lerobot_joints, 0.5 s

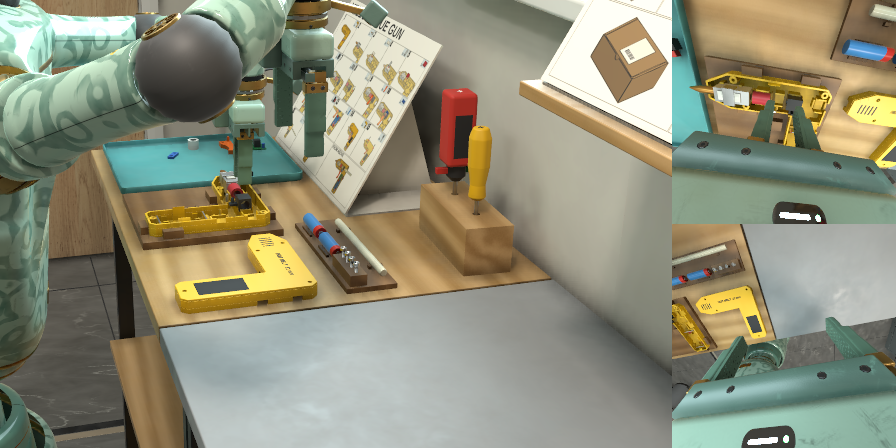R joints 146 57 -100 115 -106 128 -167, 440 -263 261, 0 1 -100, 0 -100 -1, 110. L joints 95 38 -75 116 -139 127 27, 474 145 74, -2 0 -100, -7 -100 0, 27. Torso joints 178. Base. Camera 95 -1418 616, 30 88 -36, 95 -32 2
{"right_j1.pos": 146.1, "right_j2.pos": 57.2, "right_j3.pos": -100.0, "right_j4.pos": 114.6, "right_j5.pos": -106.1, "right_j6.pos": 127.6, "right_j7.pos": -166.8, "right_grip.pos": 100, "left_j1.pos": 94.8, "left_j2.pos": 38.2, "left_j3.pos": -74.7, "left_j4.pos": 115.7, "left_j5.pos": -138.6, "left_j6.pos": 126.8, "left_j7.pos": 26.8, "left_grip.pos": 24, "t1.pos": 178.4, "forward.pos": 0.0, "left.pos": 0.0, "turn_left.pos": 0.0}

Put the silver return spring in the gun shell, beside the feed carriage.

{"right_j1.pos": 146.1, "right_j2.pos": 57.2, "right_j3.pos": -100.0, "right_j4.pos": 114.6, "right_j5.pos": -106.1, "right_j6.pos": 127.6, "right_j7.pos": -166.8, "right_grip.pos": 100, "left_j1.pos": 106.6, "left_j2.pos": 49.1, "left_j3.pos": -88.1, "left_j4.pos": 102.3, "left_j5.pos": -130.0, "left_j6.pos": 128.4, "left_j7.pos": -18.7, "left_grip.pos": 24, "t1.pos": 178.3, "forward.pos": 0.2, "left.pos": -0.1, "turn_left.pos": 0.0}
